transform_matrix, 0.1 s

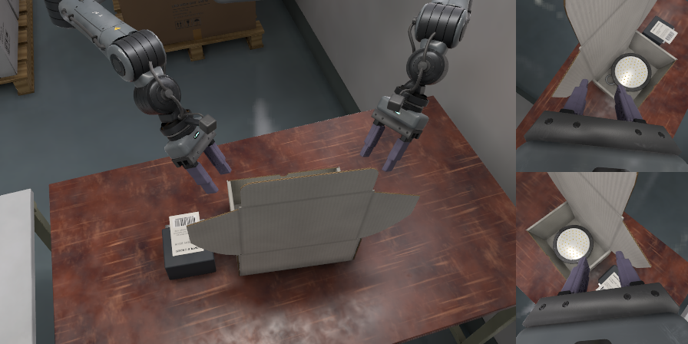R 679 -170 325, 40 44 -81, 84 -52 13, 50. L 677 173 325, 41 -44 -80, -83 -54 -13, 50. Base. Camera 1238 -159 1102, -58 8 -81, 14 99 0
right matrix: 0.363 0.843 0.396 0.679 0.733 -0.521 0.437 -0.170 0.575 0.131 -0.807 0.325; gripper: 0.050
left matrix: 0.372 -0.834 0.408 0.677 -0.724 -0.536 -0.435 0.173 0.581 -0.134 -0.803 0.325; gripper: 0.050
base: 0.000 0.000 0.000

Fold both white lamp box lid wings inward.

right matrix: 0.412 0.789 0.456 0.710 0.629 -0.608 0.484 -0.202 0.660 0.088 -0.746 0.337
left matrix: 0.421 -0.779 0.465 0.707 -0.620 -0.621 -0.479 0.207 0.662 -0.086 -0.745 0.337
